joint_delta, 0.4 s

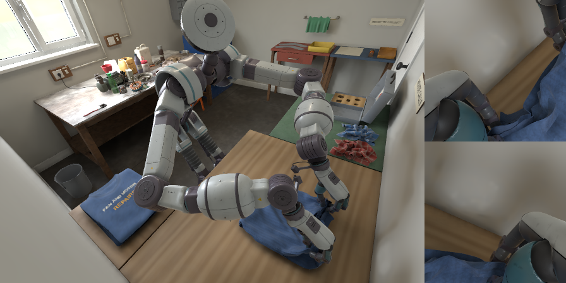R joints 74 55 -38 99 42 -72 42, 826 -395 84, 6 3 -100, 98 -18 6, 0, tips 22 51 151, 31 72 154, 6 70 153. L joints 116 9 -96 83 50 -69 70, 823 -202 78, 2 3 -100, -98 22 -1, 3, tips 23 -49 151, 28 -74 154, 5 -73 154. Torso joints 395. Base. Camera 779 -790 797, -50 59 -63, 80 60 -8

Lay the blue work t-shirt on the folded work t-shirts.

R491509509517490514510500t503522491i499481492m501493497 L506505499519476493517497t502477490i501520492m501509496 B500500500
